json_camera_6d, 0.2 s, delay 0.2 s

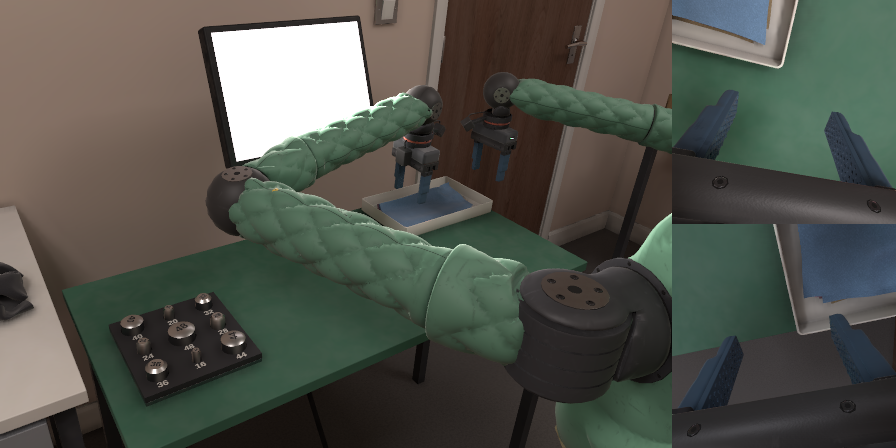R 392 -138 1511, -4 88 48, -55 -42 72, 74. L 175 -79 1380, -6 86 51, 55 45 -70, 74. Base. Camera 727, 4 -88 -48
{"right": {"position": [0.392, -0.138, 1.511], "rotation": [-0.835, 0.239, -0.496, -0.549, -0.421, 0.722], "gripper": 0.074}, "left": {"position": [0.175, -0.079, 1.380], "rotation": [0.835, -0.239, 0.496, 0.548, 0.455, -0.702], "gripper": 0.074}, "base": [0.000, 0.000, 0.000]}

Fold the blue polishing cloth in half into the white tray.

{"right": {"position": [0.438, -0.135, 1.466], "rotation": [-0.834, 0.239, -0.496, -0.550, -0.418, 0.723], "gripper": 0.088}, "left": {"position": [0.160, -0.057, 1.298], "rotation": [0.834, -0.237, 0.499, 0.550, 0.436, -0.712], "gripper": 0.088}, "base": [0.000, 0.000, 0.000]}
